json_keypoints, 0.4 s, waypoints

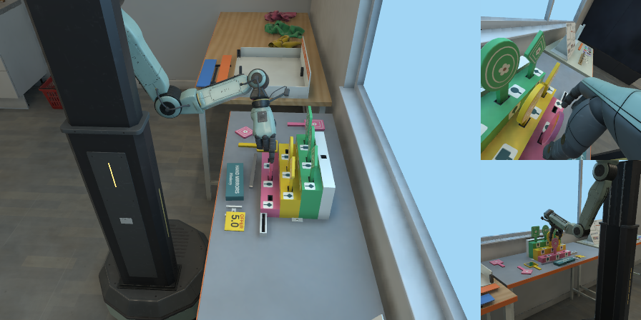R -7 -544 185, 2 -16 -99, -100 0 -2, 58, tips 19 2 149, 19 107 150, 8 53 78, -13 51 69. Base. Camera -1079 -495 994, 78 5 -63, 6 -100 -1
{"arm": {"points": [-9.5, -525.2, 303.8, 32.3, -544.2, 186.2, -46.1, -544.3, 184.5], "thumb": [19.1, 2.3, 148.7], "index": [19.1, 107.2, 150.2], "middle": [8.3, 52.6, 78.0], "ring": [-13.4, 50.9, 69.4]}, "base": [0.0, 0.0, 0.000]}

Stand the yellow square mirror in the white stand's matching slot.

{"arm": {"points": [-9.5, -525.6, 308.7, 34.0, -544.4, 191.1, -47.8, -544.4, 189.3], "thumb": [19.1, 1.3, 148.7], "index": [19.1, 110.8, 149.6], "middle": [8.3, 52.4, 89.5], "ring": [-13.4, 48.9, 79.3]}, "base": [0.1, 0.0, 0.000]}
